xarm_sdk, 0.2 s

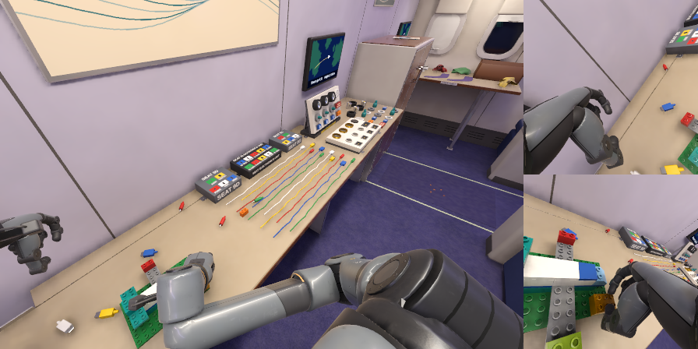R 430 -89 817, 0 0 -100, 84 -54 0, 8, tips 17 29 108, 25 62 109, 6 44 75, -13 40 67. L 595 142 981, 0 -1 -100, -99 17 0, 25, tips 17 -18 108, 27 -75 109, 6 -44 75, -13 -40 67. Base. Head -38 38. Camera 118 -53 1389, 62 -49 -61, -62 -79 0
right.set_servo_cartesian([430.0, -88.7, 817.4, 180.0, -0.1, 57.1])
right.set_gripper_position(71)
right.move_thumb(17.3, 28.6, 107.9)
right.move_index(25.3, 62.2, 109.0)
right.move_middle(5.6, 44.0, 75.1)
right.move_ring(-13.1, 39.8, 66.6)
left.set_servo_cartesian([595.0, 142.5, 980.9, -180.0, -0.3, -99.5])
left.set_gripper_position(222)
left.move_thumb(16.9, -17.9, 107.6)
left.move_index(26.6, -75.2, 109.0)
left.move_middle(5.6, -43.6, 74.7)
left.move_ring(-13.1, -40.2, 66.7)
base.move(0.0, 0.0, 0.0)
head.move(-38.0, 37.9)

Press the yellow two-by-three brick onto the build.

right.set_servo_cartesian([429.0, -85.2, 817.3, 180.0, -0.1, 52.1])
right.set_gripper_position(65)
right.move_thumb(17.3, 29.6, 107.9)
right.move_index(25.3, 62.2, 108.0)
right.move_middle(5.6, 44.0, 74.1)
right.move_ring(-13.1, 40.8, 66.6)
left.set_servo_cartesian([595.3, 142.7, 980.8, -180.0, -0.3, -99.5])
left.set_gripper_position(220)
left.move_thumb(17.0, -18.0, 107.6)
left.move_index(26.8, -75.3, 109.0)
left.move_middle(5.6, -43.7, 75.4)
left.move_ring(-13.2, -40.2, 66.8)
head.move(-37.9, 37.9)
